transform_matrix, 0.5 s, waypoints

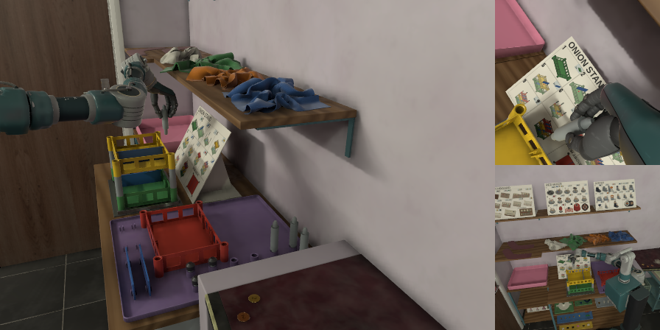R 687 115 292, 4 -1 -100, 100 7 4, 15, tips 15 33 124, 21 64 125, 3 63 126, -13 58 122, -27 60 109. Base. Camera -66 -1144 679, 64 67 -38, 73 -69 1
matrix: -0.072 0.997 0.037 0.687 0.997 0.073 -0.010 0.115 -0.013 0.036 -0.999 0.292; gripper: 0.015; thumb: 0.015 0.033 0.124; index: 0.021 0.064 0.125; middle: 0.003 0.063 0.126; ring: -0.013 0.058 0.122; little: -0.027 0.060 0.109
base: 0.000 0.000 0.000

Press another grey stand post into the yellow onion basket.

matrix: -0.158 0.987 0.042 0.697 0.987 0.158 -0.009 0.202 -0.016 0.040 -0.999 0.293; gripper: 0.001; thumb: 0.016 0.048 0.119; index: 0.020 0.055 0.122; middle: 0.004 0.056 0.123
